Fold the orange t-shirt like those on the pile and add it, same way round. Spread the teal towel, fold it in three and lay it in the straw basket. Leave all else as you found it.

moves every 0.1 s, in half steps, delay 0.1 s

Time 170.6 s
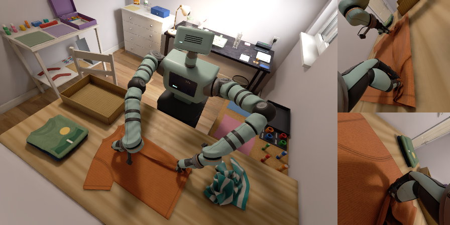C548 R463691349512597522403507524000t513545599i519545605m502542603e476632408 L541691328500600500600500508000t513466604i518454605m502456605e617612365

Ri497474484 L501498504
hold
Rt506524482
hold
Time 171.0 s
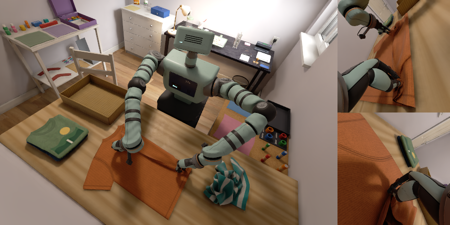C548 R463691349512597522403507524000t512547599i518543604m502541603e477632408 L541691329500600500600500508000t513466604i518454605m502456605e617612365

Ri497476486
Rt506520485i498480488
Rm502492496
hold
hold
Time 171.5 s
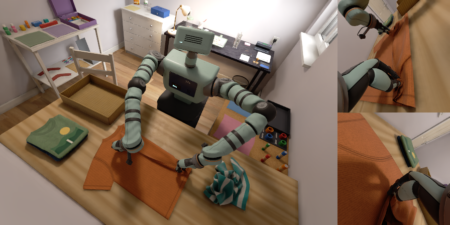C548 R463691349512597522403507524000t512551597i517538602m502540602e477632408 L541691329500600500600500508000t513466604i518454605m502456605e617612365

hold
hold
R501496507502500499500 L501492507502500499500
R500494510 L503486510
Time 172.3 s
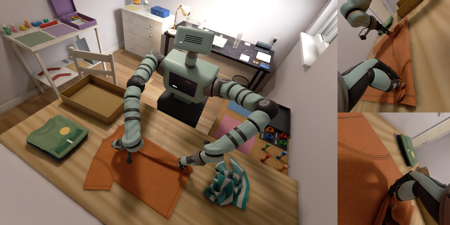C548 R463690351514596525403507524000t513551597i518538602m504541603e475630408 L543687332502600503600498507000t513466604i518454605m502456605e619609366

R500496513505500496500m500491494 L514492522506500495500
R500498513505500496500 L513496520508500494500
R500498513504500499500 L513496520509500495500
R499498511504500499500 L513496520508500497500
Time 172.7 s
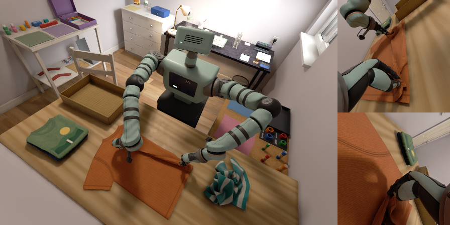C548 R464690353516595528403509525000t513551597i518538602m504541603e474629408 L547686336505599509600494507000t513466604i518454605m502456605e622608368

R500496510503500498500 L511496517505500496500
L507498512503500498500
R498498507
hold
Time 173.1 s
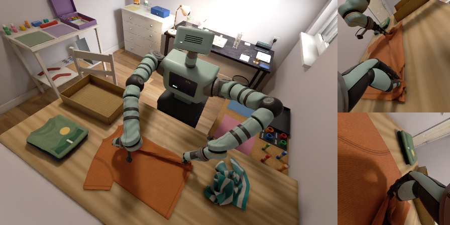C548 R464690354517594530404509525000t513551597i518538602m504541603e474629408 L549687339507599512599493507000t513466604i518454605m502456605e623608368

L500496503
hold
Ri498483489m500491495 Lt506462476
Rt504511492i498488493m500495497 Lt504470483i498521489m502509495
R500496503t501494502i500501500m500502500 L500498503t501488495i499509496m501502498
R498496501498500501500t500479507i501511503m500509502 L498498501t500504500i500498500m501495500
R497496502t500478508i500510504m500508503 L497498500t499504501m501497500
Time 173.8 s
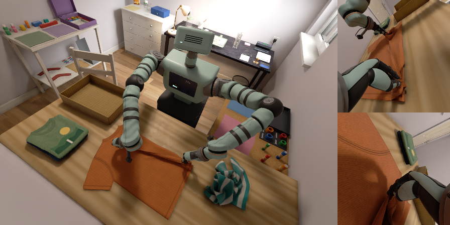C548 R463690354517594530404509525000t513550597i518538602m504541603e474629408 L549687339507599512599492507000t513466604i518454605m503455605e623608368

R496496501498500501500t501469509i501514504m500515504 L497498500t500509501i500492500m501492500
R496496498496500501500t501467509i500508502 L497498500t500505500i500495500m501495500
R497496500t501457508i499513501m500520503 L498498497t500508500i500492500m500492500
R496494501497500502500t502457509i499508502m500519504 L496496495t500502500i500498500m500498500
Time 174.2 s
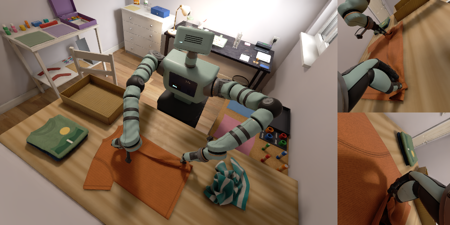C548 R463690352516595528403509525000t513548596i519543603m504542602e475630408 L548687338507599512599492507012t513473605i518448605m504448605e623608368

R494494499495498504500t503447507i500513503m500526504 L495496494498498501500t500506500i500494500m500494500
R496492498491498505500t503446508i500510503m500526505 L494494492494496502500t500503500i500498500m500498500
R497492500488496504500t505440506i501515503m500534504 L491492489492496503500t500507500i500493500m500493500
R496490498488496504500t503470502i499508501m500514502 L490490487492498503500t500503500i500498500m500498500
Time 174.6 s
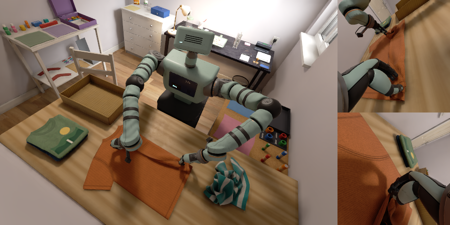C548 R462689351513596524403507523008t513531603i519548604m503555604e474628409 L547687336506599510599493509023t513478604i518443605m504443605e622608367

R495486496488496504500t501507500i499508501m500498500 L489490486492498503500t500507500i500493500m500493500
R495482496488494504500t497508502i499497500m500498500 L489488486492496503500t500502500i500498500m500498500
R495476496485486507500t498514501i499490497m500494498e471482512 L490482487491488505500t500506500i500495500m500495500
R496468498482480509500t497498499i500508499m500499499 L493474488489482506500t500502500i500498500m500498500e508492507
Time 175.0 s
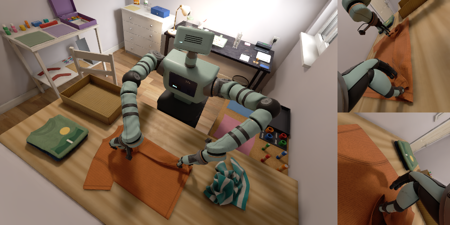C548 R461687349509598516402506519045t515505605i518558606m504567606e469624411 L545685332503600505599496511034t512484604i518437605m504437605e621608367

R496454498481476508500t498503499m500499500 L494462489489480506500t500504500i500496500m500496500e509490508
R496444498481476508500t499494499i500513501 L494454489489478506500i500498500m500498500e507482512
R497442500482478509500t500504500i500499500m500498500 L493452491491480505500t500503500i500498500m500498500e501480512
R496444498485480507500t500502500i500503501m500501500 L494456492492484503500i500498500e499480511
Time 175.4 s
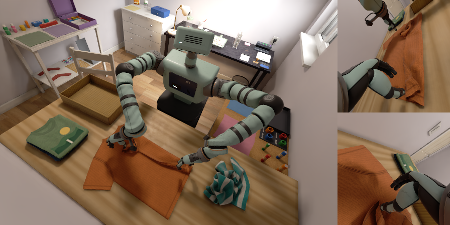C548 R460676347500600500400500499047t513506605i518565605m504567605e459613418 L543677328498600497596503528041t512487604i518434605m504433605e623603371

R496456498489486506500 L496464495492488503500e499486508
R497470500492492503500t500503499 L496472498495492504500i500499500e502492506
R498482501496496501500i500502500 L499484498498496501500e497498500
Le496500498
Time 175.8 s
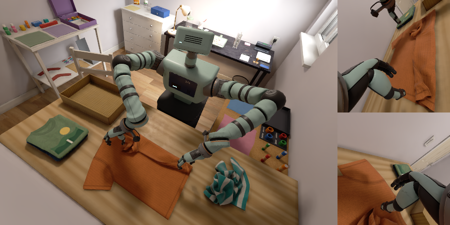C548 R459668346496600493401495490045t513509605i518567606m504567605e457609420 L542671326496600493593507535044t512489604i518432605m504433605e624601372

hold
hold
hold
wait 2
R498498501
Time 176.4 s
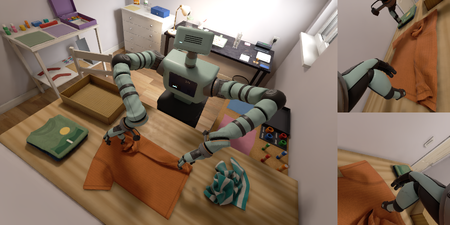C548 R459668346496600492401495489044t513511604i518568606m504567605e457609421 L542670326496600492593507536044t512489604i518432605m504433605e624601372

hold
hold
hold
L501496504
L508492501499496498500
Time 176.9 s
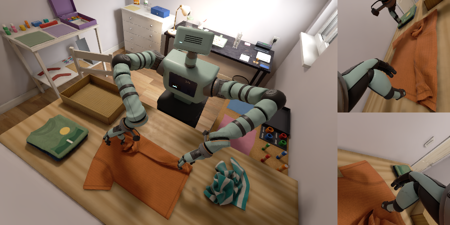C548 R459668346496600492401495489044t513511604i518568606m504567605e457609420 L542670326496600492593507536044t512489604i518432605m504433605e624601372

L522488498499492498500
L536482495499490496500
L548476490498486494500
L563474489499480493500
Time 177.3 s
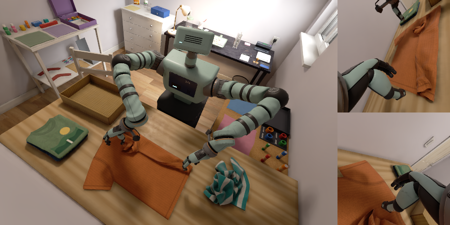C548 R459668346496600492401495489044t513511604i518568606m504567605e457609420 L549668324499600492591505542044t512489604i518432605m504433605e627600374

L574474491501476494500
L579476491502472496500e545500528
L583480496505468496500e546504530
L582486502506466498500e549516528
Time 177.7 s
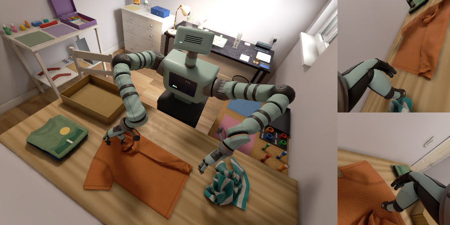C548 R459668346496600492401495489044t513511604i518568606m504567605e457609420 L568663321503600494579501561044t512489604i518432605m504433605e641600382

L575498508509466498500e548526523
L563508512511466501500e543534517
L545518516511468504500
L525526519512472506500e532552498
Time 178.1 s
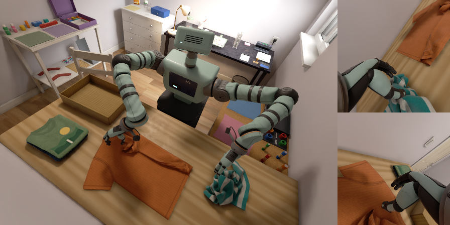C548 R459668346496600492401495489044t513511604i518568606m504567605e457609420 L581665323501600502561498579044t512489604i518432605m504433605e652610386

L506530524514476505500e520556487
L485530527512482503500e512562476
L467528526510486503500e499566463
L448524525506492501500e487560454
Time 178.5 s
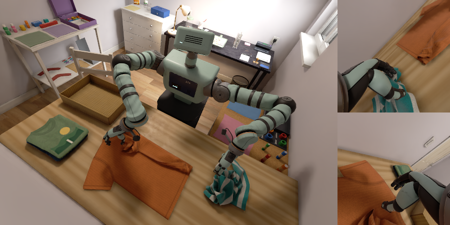C548 R459668346496600492401495489044t513511604i518568606m504567605e457609420 L578672327497599511549492587044t512489604i518432605m504433605e654621382

L438518525502496499500e476552450
L433508524497498500500e466538450
L433500524494498499500e456528450
L437494523493500498500e456518453
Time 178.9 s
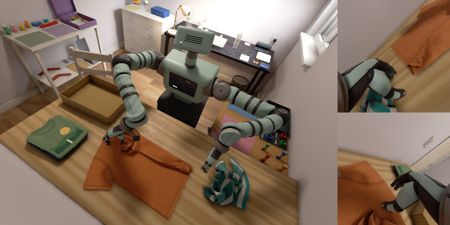C548 R459668346496600492401495489044t513511604i518568606m504567605e457609420 L566676332497599511547492588044t512489604i518432605m504433605e650628374

L443490521490502497500e459508461
L452488520489502499500e460500468
L461488518490502497500e464500473
L470488513492502499500e471500479
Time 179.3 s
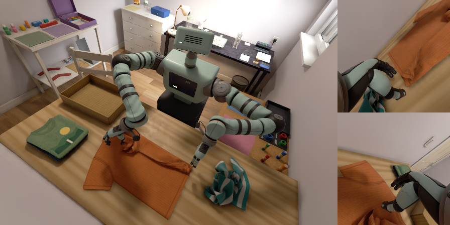C548 R459668346496600492401495489044t513511604i518568606m504567605e457609420 L554674336500600504547497588044t512489604i518432605m504433605e641630365

L480492510e483498488
L491494507497500500500
hold
hold
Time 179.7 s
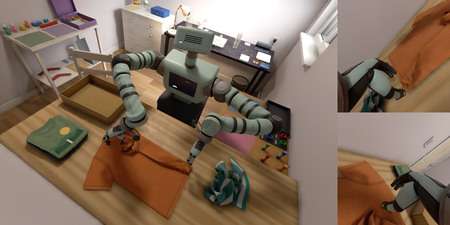C548 R459668346496600492401495489044t513511604i518568606m504567605e457609420 L550673337500600500548500588044t512489604i518432605m504433605e637629362

hold
R508498517502498499500i500499500 L498502504502504499500t500498500i500502500m500501500
R519500531502496499500t500502500i500498500m500498500 L498508507505508496500t501494500i500504500
R527506545504496499500t500505500i500497500 L499512511509510495500t502480497i500512499m500506499
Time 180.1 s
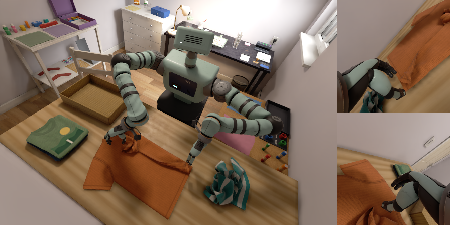C548 R461668348497600493401496488044t513511604i518567606m504567605e457609421 L550674337501600501549498587042t512488604i518433605m504433605e637630362

R532512554506494498500t500502500 L498518514511512494500t500496500i500504500m500504500
R532518554506494495500t500505500i500496500m500498500 L499522511509512493500t500497500i500505500m500504500
R531522549506494495500t500511498i500492498m500496499 L497524510509512493500t499500501i500503501m500506501
R527526545508494497500t500501500i500498499m500499500 L498524507511512494500t500498500i500504500m500504500
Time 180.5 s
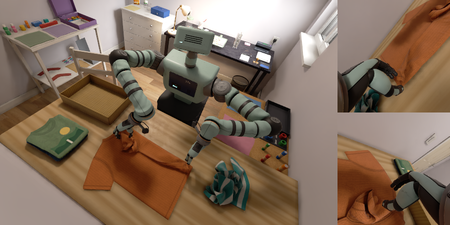C548 R469673360499600497401499483033t513517604i518562605m504564605e453606425 L550680340507599509558488581027t513479604i518441605m504439605e635632361

R523530540506494498500i500501500m500499500 L498526504511512494500t500497500i500505500m500505500
R521536537 L498528504t500497500i500505500m500505500
R517542535 L498526501t500497500i500505500
R512544529502500499500e491532492 L498524501499500498500t500497500i500504500m500505500e496510495
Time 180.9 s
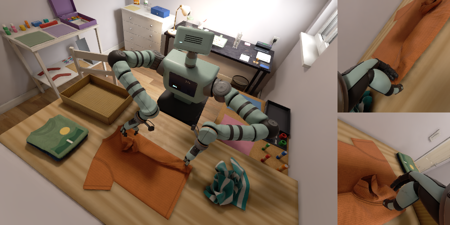C548 R473682368500600499402500480035t513516604i518563605m504563605e451609425 L550687340510598514562483577017t513476604i518447606m504445605e634635360

R509542521 L500522503t500497500i500503500m500505500e495514496
R507534515 L498516501t500497500
R504522512 L498510501t500494498i500506498m500502499
R502512509 L500506503t501485495i499512496m500505498
